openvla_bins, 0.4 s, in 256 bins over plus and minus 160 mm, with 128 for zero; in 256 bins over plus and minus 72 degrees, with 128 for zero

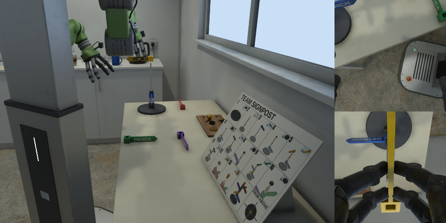R -139 -299 1470, 28 89 37, -5 -37 93, 0, tips 19 -7 146, 18 8 146, -18 8 146, -18 -8 146. L -321 -183 1323, 50 85 18, -27 36 -89, 126, tips 18 74 147, 18 -74 147, -18 -74 147, -18 74 147. Base. Camera 538, 0 -94 -34

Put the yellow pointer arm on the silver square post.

128 131 128 129 126 128 0 128 128 128 128 128 128 128 128 128 128 128 128 128 128 128 128 128 128 255 128 128 128 128 128 128 128 128 128 128 128 128 128 128 128
